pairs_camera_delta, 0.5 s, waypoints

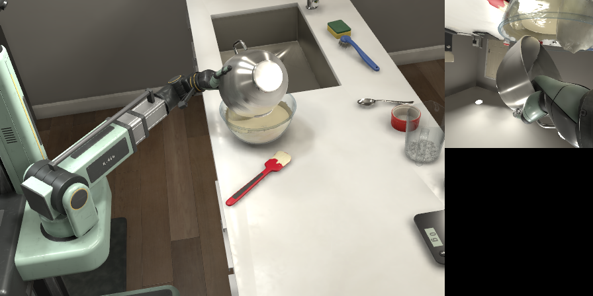R 23 -233 1648, 28 -37 -89, 96 18 22, 2, tips 16 44 123, 21 58 125, 4 63 124, -12 64 119. Camera 1150, -9 -76 -64

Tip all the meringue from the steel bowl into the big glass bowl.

position x=-4 y=-2 z=+3 rotation rx=-2.4 ry=+2.0 rz=-2.0 grip=-2 thumb thumb_x=+1 thumb_y=+27 thumb_z=-14 index index_x=-2 index_y=-9 index_z=-4 middle middle_x=+1 middle_y=-17 middle_z=-8 ring ring_x=+0 ring_y=-5 ring_z=-2
